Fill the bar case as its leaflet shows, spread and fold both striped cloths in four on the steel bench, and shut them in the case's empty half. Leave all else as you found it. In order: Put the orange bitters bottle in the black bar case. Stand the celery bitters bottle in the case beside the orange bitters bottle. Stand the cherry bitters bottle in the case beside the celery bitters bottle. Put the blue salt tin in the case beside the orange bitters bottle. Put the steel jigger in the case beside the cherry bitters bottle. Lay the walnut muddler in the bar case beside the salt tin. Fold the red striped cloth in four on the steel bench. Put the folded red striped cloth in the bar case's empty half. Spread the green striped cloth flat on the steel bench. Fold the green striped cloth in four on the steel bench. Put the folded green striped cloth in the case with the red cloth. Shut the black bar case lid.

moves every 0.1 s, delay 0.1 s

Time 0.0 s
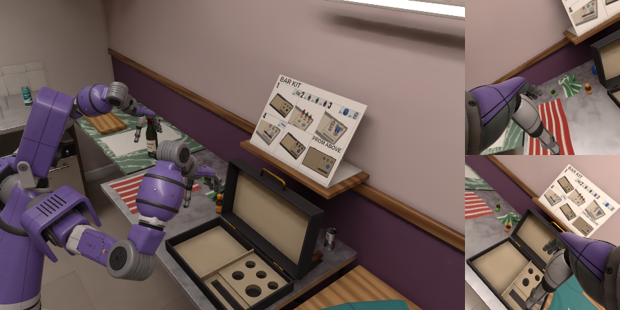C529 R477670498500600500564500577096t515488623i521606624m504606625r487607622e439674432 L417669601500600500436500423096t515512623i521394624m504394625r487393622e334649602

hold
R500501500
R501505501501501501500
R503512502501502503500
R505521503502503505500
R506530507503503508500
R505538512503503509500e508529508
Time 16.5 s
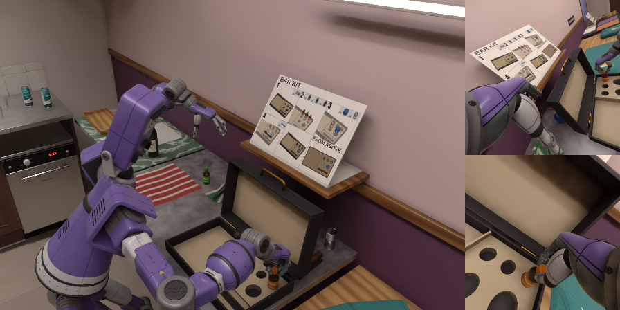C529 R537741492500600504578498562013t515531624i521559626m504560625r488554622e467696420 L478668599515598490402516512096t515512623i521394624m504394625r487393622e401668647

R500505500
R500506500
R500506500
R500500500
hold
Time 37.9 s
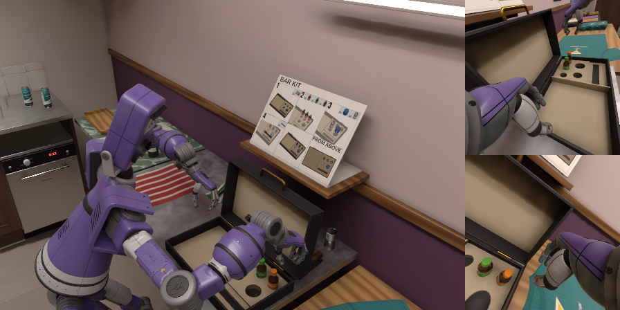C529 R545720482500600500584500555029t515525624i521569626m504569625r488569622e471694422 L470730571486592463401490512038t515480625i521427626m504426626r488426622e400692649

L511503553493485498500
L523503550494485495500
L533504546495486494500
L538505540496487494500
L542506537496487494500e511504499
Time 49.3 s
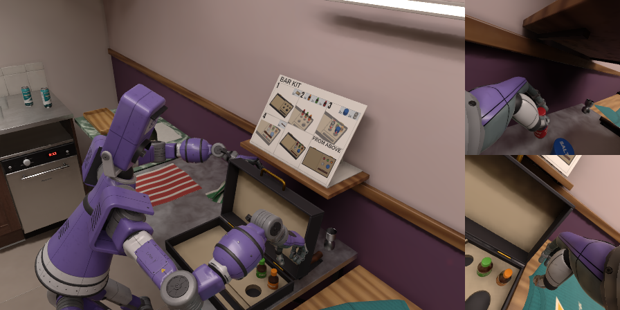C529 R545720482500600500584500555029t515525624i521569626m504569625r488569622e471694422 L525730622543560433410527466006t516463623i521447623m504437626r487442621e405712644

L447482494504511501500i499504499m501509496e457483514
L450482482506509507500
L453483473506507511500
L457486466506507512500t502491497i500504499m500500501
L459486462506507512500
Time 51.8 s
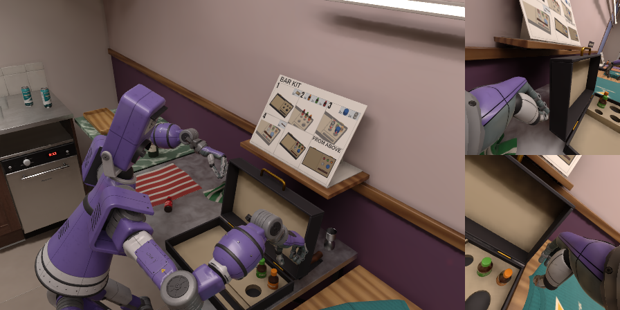C529 R545720482500600500584500555029t515525624i521569626m504569625r488569622e471694422 L487718604517575436402513489000t515457624i522448626m504448625r487449621e383696650

hold
hold
hold
hold
hold
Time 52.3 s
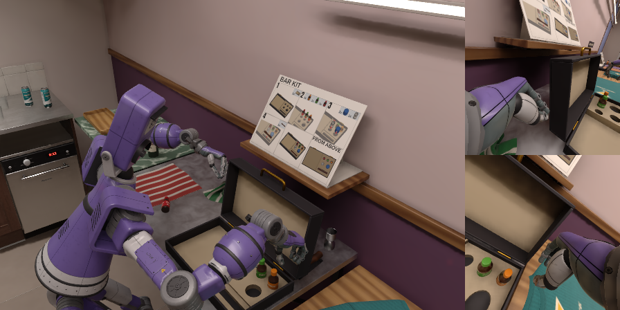C529 R545720482500600500584500555029t515525624i521569626m504569625r488569622e471694422 L487718604517575436402513489000t515457624i522448626m504448625r487449621e383696650

hold
Le500509499
Le503518497
Li499503499e503521496
Le503520496
Le504522495
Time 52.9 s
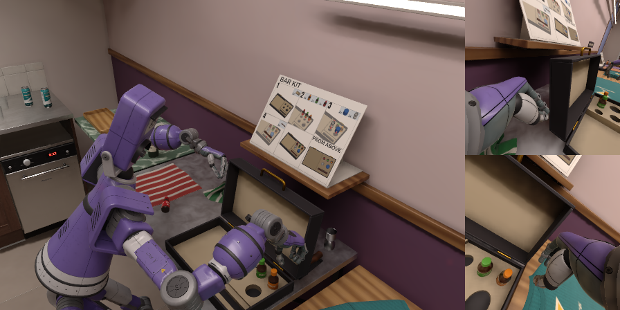C529 R545720482500600500584500555029t515525624i521569626m504569625r488569622e471694422 L487718604517575436402513489000t515457624i521448626m504448625r487449621e384704648

Le507527493
Le508528491
Le511531488
Le513532486
Le514531485
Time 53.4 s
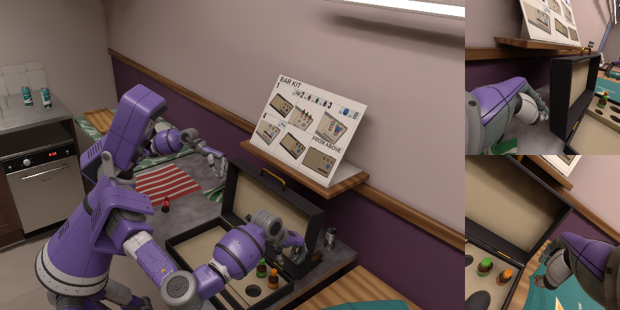C529 R545720482500600500584500555029t515525624i521569626m504569625r488569622e471694422 L487718604517575436402513489000t514457624i521448626m504448625r487449621e389719643

hold
hold
hold
L492505504499501501500t500497499i500503499
L483510509498502501500t500503500i500497500m500495501r500494501
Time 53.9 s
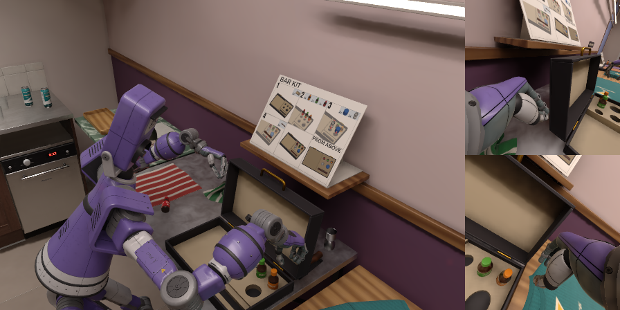C529 R545720482500600500584500555029t515525624i521569626m504569625r488569622e471694422 L487718604517575436401513489000t514457624i521448626m504448625r487449621e389723641

L472516515498503501500t500518501i501485502m500484502r499481502e468501499
L465521518497505502500t500528501i501475501m500473501r499471501e462503496
L462523519497505503500t500528500i500475500m500479500r501478499e462503494
L461523519497505503500i499483498m500485499
L459524518496505503500m500493499r501494499
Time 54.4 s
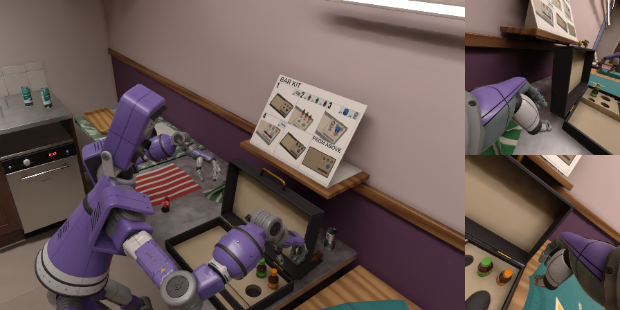C529 R545720482500600500584500555029t515525624i521569626m504569625r488569622e471694422 L470728612511572431401509494047t514485625i522423627m504423626r487422622e371725639

L459523515497505503500t501502500
L457523513499503503500t501500500
L455522510502500503500
L455521506504498503500
L454521504504497504500
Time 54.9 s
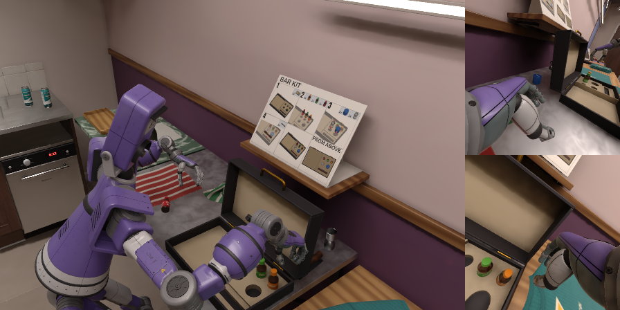C529 R545720482500600500584500555029t515525624i521569626m504569625r488569622e471694422 L448739619506571430400505497056t515489625i521418626m504418625r488418622e353730628

L454521504504497504500
L456521503504497503500
L463517502504498503500
L473512501503498502500
L486506500
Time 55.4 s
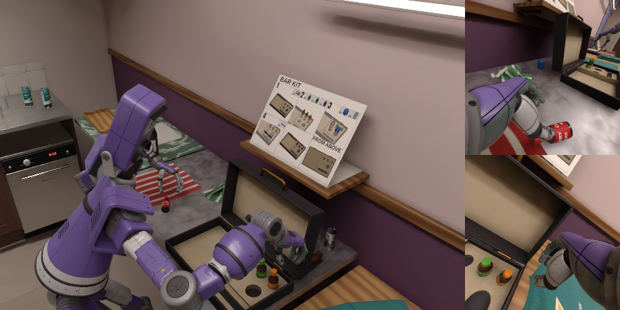C529 R545720482500600500584500555029t515525624i521569626m504569625r488569622e471694422 L427749621506576436400501492056t515489625i521418626m504418625r488417622e338733613

L495503500500500501500
hold
hold
hold
L500503498
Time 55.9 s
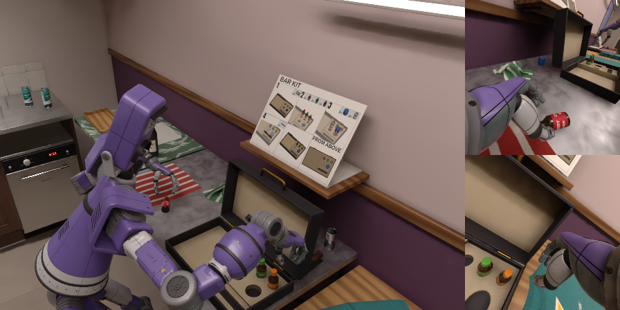C529 R545720482500600500584500555029t515525624i521569626m504569625r488569622e471694422 L424750621506577436400500491056t515489625i521418626m504418625r488417622e338733612

L501506495
L501509492
L501511489
L502512489
L502513489500499500500
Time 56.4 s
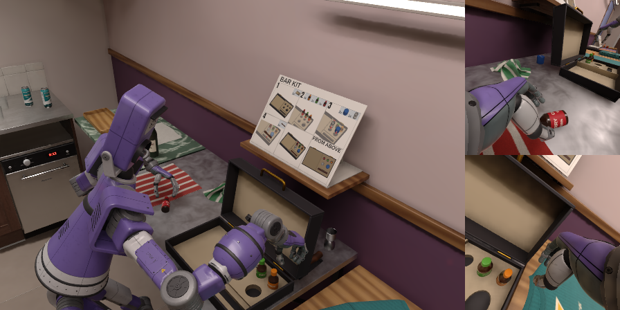C529 R545720482500600500584500555029t515525624i521569626m504569625r488569622e471694422 L425754617505577436400500491056t515489625i521418626m504418625r488417622e337735609

L502513489
L501512489
L501509491
L501507493
hold
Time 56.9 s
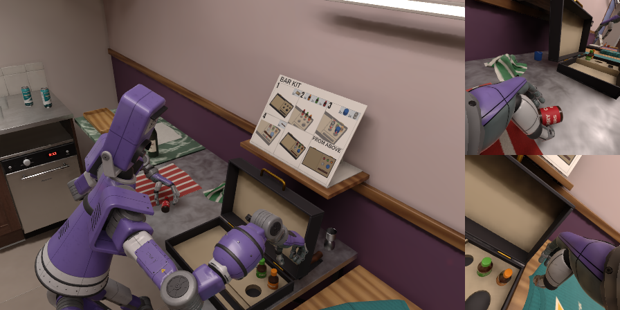C529 R545720482500600500584500555029t515525624i521569626m504569625r488569622e471694422 L426760612506577436400500491056t515489625i521418626m504418625r488418622e336737605

L500503498
hold
Lr499498500
L499503499t500497500i500502500m500503500r499502501
Lt500495500i500504500m500505500r499505501
Li500504500
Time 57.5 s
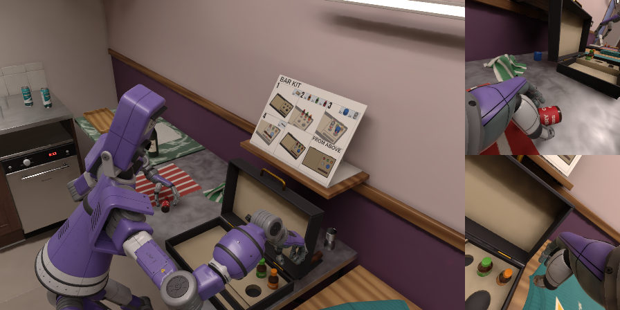C529 R545720482500600500584500555029t515525624i521569626m504569625r488569622e471694422 L426760611507577437400501490052t515486625i521419626m504420625r488419621e336737604

Lt500496500i500505500m500505500r499505500
Lt500496500i500505500m500505500r499505500
Lt500496500i500506500m500505500
Lt500496500i500506500m500505500r499505500
Lt500496500i500506500m500505500
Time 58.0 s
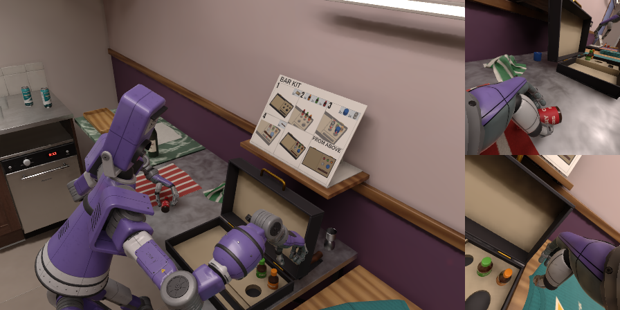C529 R545720482500600500584500555029t515525624i521569626m504569625r488569622e471694422 L426760611507577437400501490038t515481625i521428626m504428625r489421621e336737604

Lt500495500i500506500m500505500
Lt500495500i500507500m500505500r499505500
Lt500500499i500507500m501500500r499500500
Lt500490498i500506498m500502499r499501500
Lt501480495i499509497m500504499r499502500
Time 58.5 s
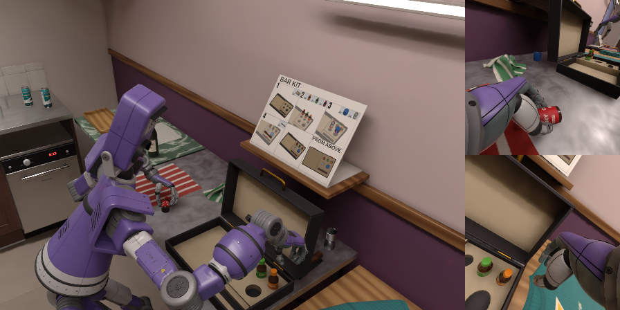C529 R545720482500600500584500555029t515525624i521569626m504569625r488569622e471694422 L426760611507577436400501491031t515479624i521434626m504432625r489422621e336737604

Lt502471492i499513495m500507498r499503500
Lt503474492
Lt502475492i500516495m500509497r499504500
hold
Lt502476493i499517495
hold
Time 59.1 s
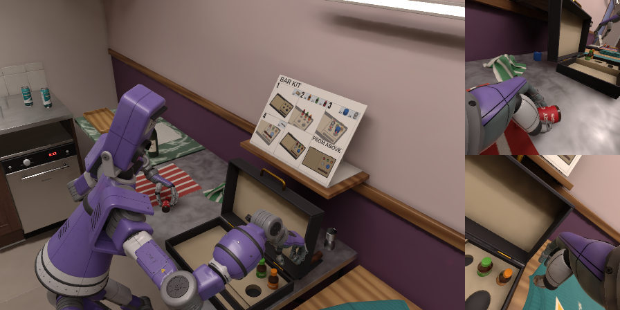C529 R545720482500600500584500555029t515525624i521569626m504569625r488569622e471694422 L426760611507577436400501491028t516475624i522433626m503431626r489422621e336737604

hold
L499501500
L499498500
L499494500
L500489500t501479494i500515496m501509497r500502500
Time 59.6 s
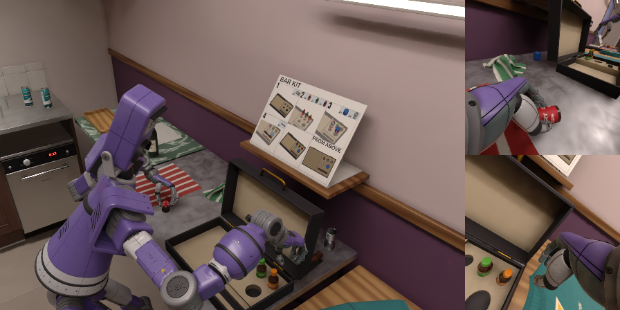C529 R545720482500600500584500555029t515525624i521569626m504569625r488569622e471694422 L426760611506577436400500491028t515475624i521433626m503431626r488425621e336737605

L501485499t501483496i500512497m501508498
L501483499r500502500
L501485499t501480495i499514496m501508497r500502500
L501488499t501477493i499515495m501509496r500502500
Lt502474492i499516495r500503500
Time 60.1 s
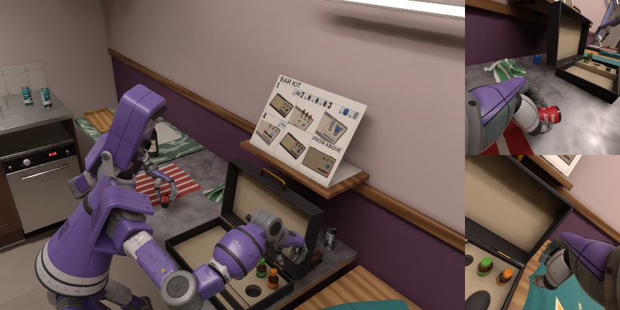C529 R545720482500600500584500555029t515525624i521569626m504569625r488569622e471694422 L426752611506577436400500490029t515476624i521433626m504432626r488428621e336735608

L500498500
Lr500502500
Lr500502500
L501499499
L509496494500503499500
L520493488499508498500r500502500
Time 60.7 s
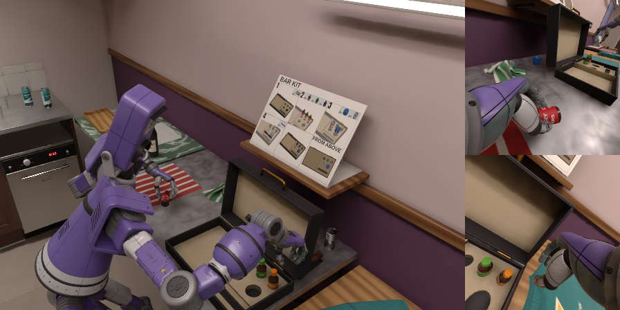C529 R545720482500600500584500555029t515525624i521569626m504569625r488569622e471694422 L427751610506577436400500491028t515476624i521434626m504432625r488432621e337735609

L534489479498513496500
L544486473498516494500e541503536
L547484469498517493500r500502500
L545484467499517493500
L542484463503515493500
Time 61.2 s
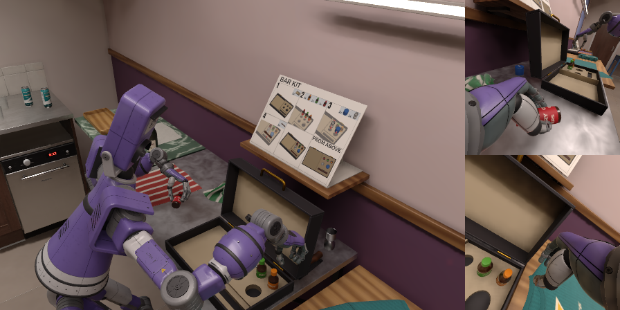C529 R545720482500600500584500555029t515525624i521569626m504569625r488569622e471694422 L446745597495575434402508517028t515476624i521434626m504432625r488433621e358735627

L539484459508512492500e554502518
L534485456512509492500t503474492m500509497r500503499e555505510
L532484452515508491500e561506504
L530485450516507491500e566506497
L529485449516507491500e573505489
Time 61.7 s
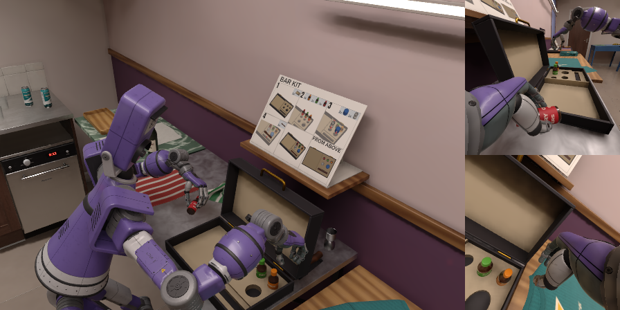C529 R545720482500600500584500555029t515525624i521569626m504569625r488569622e471694422 L464738576493587451409514539028t515476624i521434626m504432625r488434621e389736632

L529485449516508492500e576503482
L529485448516508491500
L528485449516508491500
L527486449516508492500
L527486450516507492500
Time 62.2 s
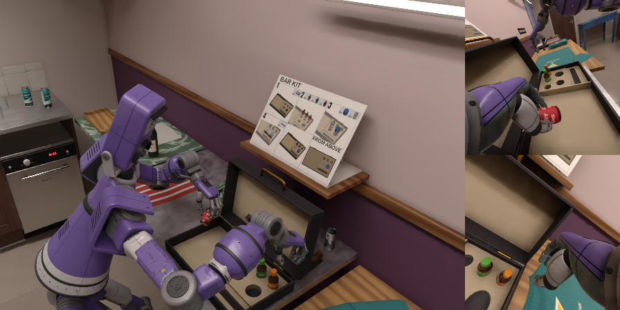C529 R545720482500600500584500555029t515525624i521569626m504569625r488569622e471694422 L480731551501598479418512556028t516476624i521434626m504432625r488434621e428733619

L527486449516507491500
L527488451515508492500e550463465
L528491453515509492500e543461466
L526497462514509490500e529472470
L521504472511510489500e516486477
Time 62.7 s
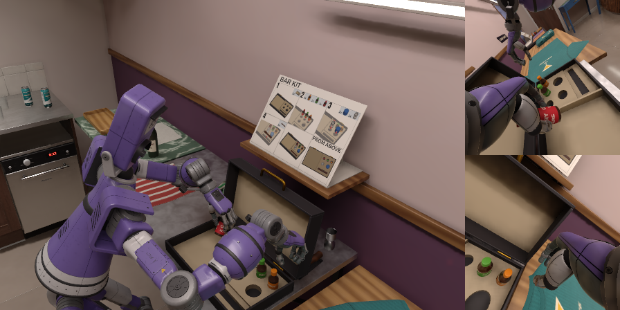C529 R545720482500600500584500555029t515525624i521569626m504569625r488569622e471694422 L495726527513599507428505569028t516476624i521434626m504432625r488434621e453716600

L517507481509511487500
L513508489507513486500
L511509492505513486500
L511512494505513487500
L511513495506513487500t501474492
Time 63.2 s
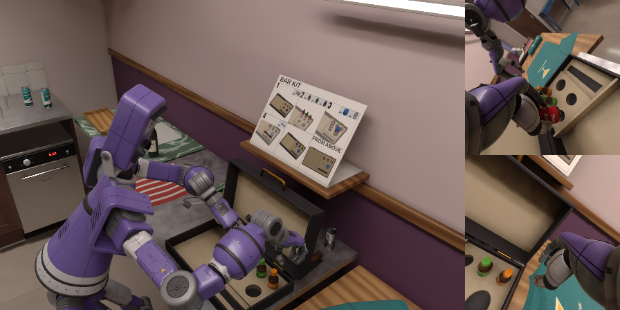C529 R545720482500600500584500555029t515525624i521569626m504569625r488569622e471694422 L504730519538591516446508584028t516476624i521434626m504432625r488434621e454716598

L512514496506514487500
L512515497506513487500
L512515497506513487500
L512515497506513486500
L511515497506512487500
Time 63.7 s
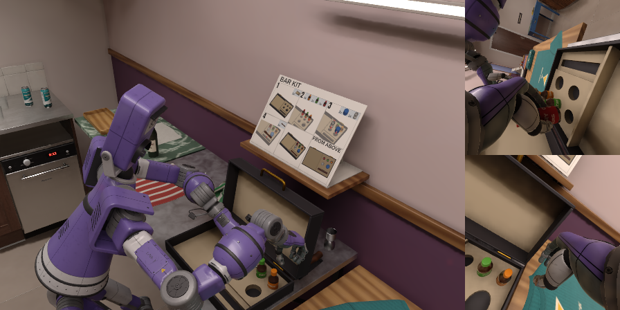C529 R545720482500600500584500555029t515525624i521569626m504569625r488569622e471694422 L511737517562577514469507595028t516476624i521434626m504432625r488434621e451719602

L509513498505510489500
L507509498503508492500
L504504499t500474492
hold
L500499500500500500500
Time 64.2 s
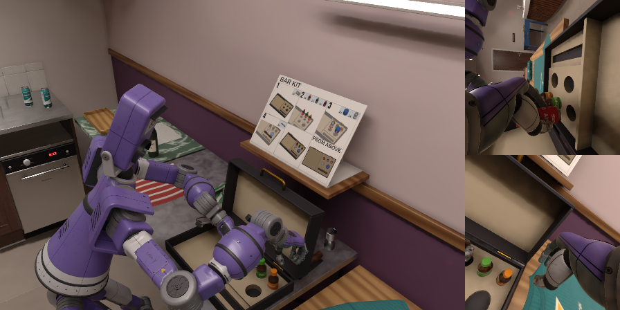C529 R545720482500600500584500555029t515525624i521569626m504569625r488569622e471694422 L515741516574567509484504599028t516476624i521434626m504432625r488434621e450720603

hold
hold
L500505500502500500500
L501511499503500500500
L502516499503500501500
L502517499503500501500
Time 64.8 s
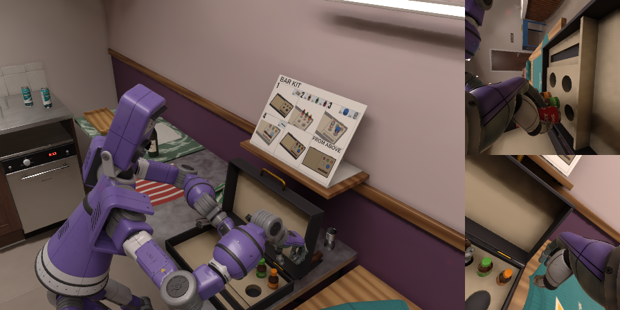C529 R545720482500600500584500555029t515525624i521569626m504569625r488569622e471694422 L516744516574567511484502599028t515476624i521434626m504432625r488434621e450721602

L501514500
L500509500
L500504500
hold
hold
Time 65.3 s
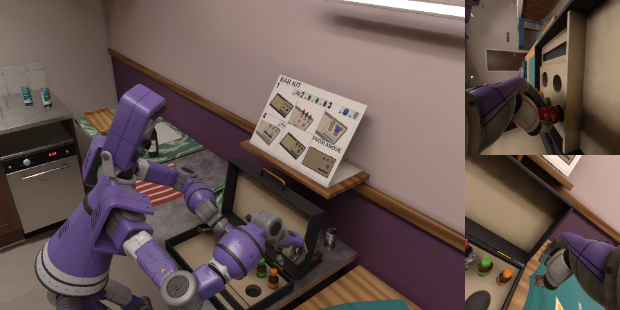C529 R545720482500600500584500555029t515525624i521569626m504569625r488569622e471694422 L516749516573567513484499599028t515476624i521434626m504432625r488434621e449722601

hold
L500501500
L500503500
L500505500
L499506500
L499507500t499475492m501509496
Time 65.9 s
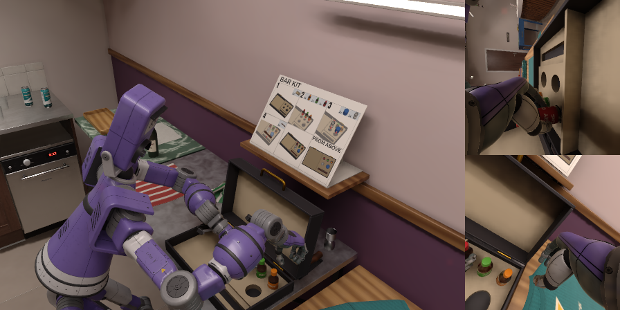C529 R545720482500600500584500555029t515525624i521569626m504569625r488569622e471694422 L516751516573567513484499599028t515476624i521434626m504432625r488434621e449724601

L500506500
L500506501
L500505500
L500506500
L500506500
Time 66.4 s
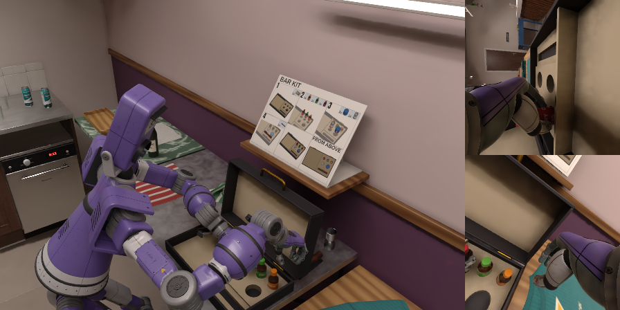C529 R545720482500600500584500555029t515525624i521569626m504569625r488569622e471694422 L516755516573567513484499599028t514476624i521434626m504432625r488434621e448725601

L500506500
L500505500
hold
L500499500t502474492i500514495m500509497
hold
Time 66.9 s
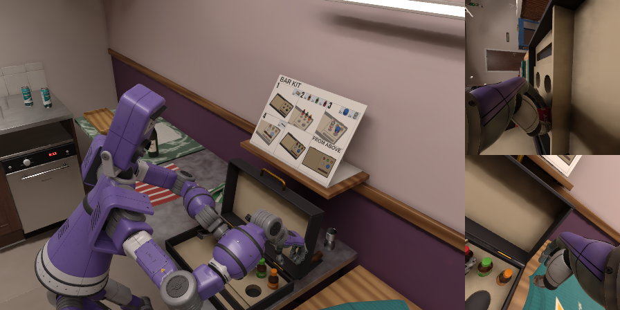C529 R545720482500600500584500555029t515525624i521569626m504569625r488569622e471694422 L516756516573567512484500599028t514477624i521434625m504432625r487434621e447726601

hold
L500500500
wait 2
Lt501486497i499507498m500505498r500501500
Lt501500500i500500501m500501500r500501500
Lt500501500i500499500m500499500r500499500
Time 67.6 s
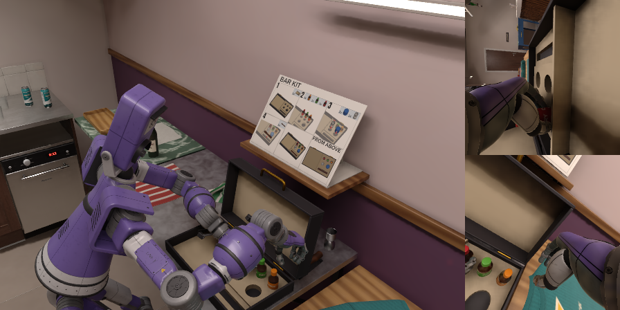C529 R545720482500600500584500555029t515525624i521569626m504569625r488569622e471694422 L516756516573567513484499599030t514478624i521434625m504432625r487434621e447726601

Lt500501500i500499500m500498500r500498500
Lt499501500i500498500m500497500r500497500
Lt499502500i500497500m500497500r500496500
Lt500507499i500490499m500492500r500490500
Lt501511499i500483499m500487500r500487500
Lt501515500i500475499m500483500r500485501
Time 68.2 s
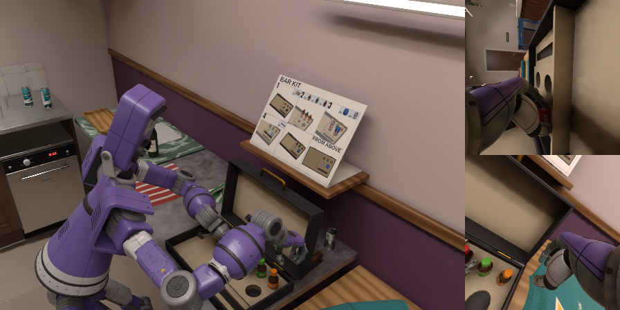C529 R545720482500600500584500555029t515525624i521569626m504569625r488569622e471694422 L516756516573567513484499599042t514483624i521427625m504425625r487426621e447726601

Lt501515500i500485500r500486500
Lt502514500i500494500
Lt503513500i500501501r500491500
Lt504513499r500492500
Lt505513499r500495500
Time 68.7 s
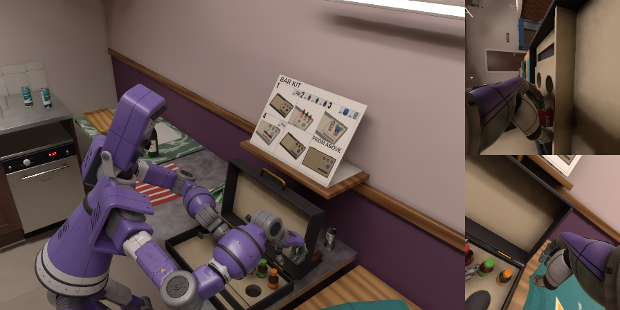C529 R545720481500600500584500555029t515525624i521569626m504569625r488569622e471694422 L516755515574567512484500599067t512492625i521409625m504410625r487409622e448726601

Lt506513499
Lt507514499
L499500503t507515499
L496496503t508515498r500498500
L491490503t508516498r500502500
